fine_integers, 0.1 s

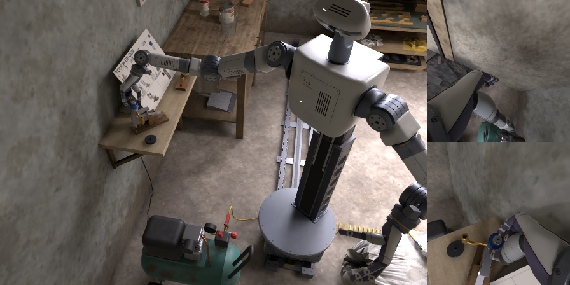R 518 -714 168, 7 26 -96, 96 -29 -1, 22, tips 15 21 124, 15 72 125, 7 44 74, -10 40 66, -21 39 60. L 492 411 352, 61 -64 -47, -45 -76 46, 96, tips 15 12 123, 21 -106 124, 4 -106 125, -13 -107 122, -28 -104 102. Base. Camera 984 483 1215, -42 -53 -74, -76 65 -3
51830,-71434,16796,-23772,-17608,-3150,2218,1529,2058,12444,1518,7197,12517,654,4356,7406,-986,3996,6596,-2142,3887,5966,49247,41064,35169,22252,-2972,10505,9600,1505,1198,12309,2111,-10566,12423,396,-10620,12530,-1254,-10691,12154,-2814,-10439,10221,0,0,0

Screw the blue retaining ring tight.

51860,-71414,16848,-22969,-18448,-3171,2248,1515,2248,12386,1525,7135,12505,653,4344,7329,-988,4000,6612,-2121,3888,5968,49255,41075,35177,22255,-2973,10502,9600,1501,1195,12310,2112,-10563,12425,394,-10616,12531,-1257,-10692,12153,-2816,-10437,10222,4,-1,0
